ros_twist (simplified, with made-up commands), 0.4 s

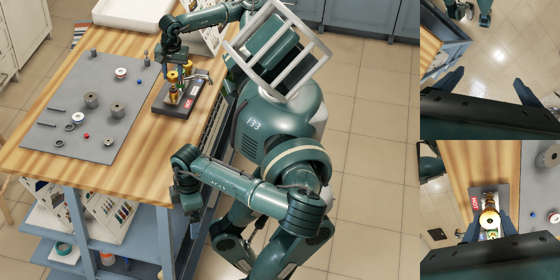R 243 -457 146, 0 0 -100, 91 -42 1, 40. L 343 237 257, 0 0 -100, 0 100 0, 110. Base. Camera 529 1164 1485, -18 -68 -71, -97 25 0

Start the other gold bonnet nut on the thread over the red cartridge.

right_twist: {linear: {x: 0.001, y: -0.001, z: -0.079}, angular: {x: 0.00, y: 0.00, z: 0.00}}
right_gripper: {position: 0.031}
left_twist: {linear: {x: 0.000, y: 0.000, z: 0.000}, angular: {x: 0.00, y: 0.00, z: 0.00}}
left_gripper: {position: 0.110}
cmd_vel: {linear: {x: 0.000, y: 0.000}, angular: {z: 0.000}}
